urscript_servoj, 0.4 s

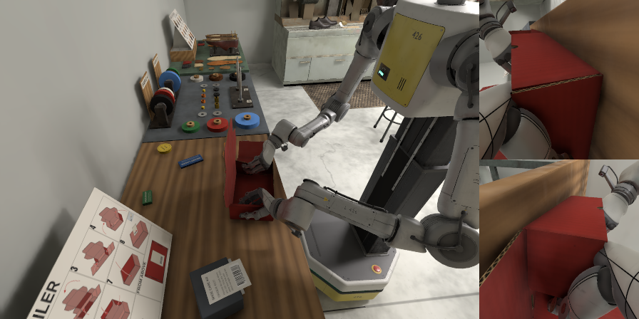R joints 6 11 -42 99 3 -31 -60, 587 -10 39, 85 -4 -52, 4 100 0, 0, tips 17 43 133, 25 57 136, 6 55 134, -11 53 131. L joints 8 35 -28 104 61 -34 -102, 613 198 37, 83 -10 -54, 15 99 5, 6, tips 14 -24 133, 23 -46 133, 7 -47 133, -11 -52 131. Torso joints 835. Base. Camera 636 709 715, -2 -76 -65, -100 5 -2
servoj([0.1003, 0.1921, -0.7274, 1.7263, 0.0454, -0.5391, -1.0392]) # right
rq_move(255) # right
set_thumb([0.017, 0.043, 0.133]) # right
set_index([0.025, 0.057, 0.136]) # right
set_middle([0.006, 0.055, 0.134]) # right
set_ring([-0.011, 0.053, 0.131]) # right
servoj([0.1346, 0.6078, -0.4939, 1.8102, 1.0671, -0.5879, -1.7723]) # left
rq_move(240) # left
set_thumb([0.014, -0.024, 0.133]) # left
set_index([0.023, -0.046, 0.133]) # left
set_middle([0.007, -0.047, 0.133]) # left
set_ring([-0.011, -0.052, 0.131]) # left
set_torso([0.835])
set_base([0.000, 0.000, 0.0000])

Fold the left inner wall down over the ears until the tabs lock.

servoj([0.0729, 0.1481, -0.7014, 1.7067, -0.0131, -0.5210, -1.0426]) # right
set_thumb([0.018, 0.053, 0.129]) # right
set_index([0.024, 0.050, 0.133]) # right
set_middle([0.006, 0.053, 0.133]) # right
set_ring([-0.012, 0.052, 0.130]) # right
servoj([0.1358, 0.6180, -0.5114, 1.7674, 1.2023, -0.5074, -1.8993]) # left
rq_move(254) # left
set_thumb([0.014, -0.033, 0.132]) # left
set_index([0.021, -0.041, 0.130]) # left
set_middle([0.006, -0.046, 0.133]) # left
set_torso([0.832])
set_base([0.000, 0.000, -0.0001])
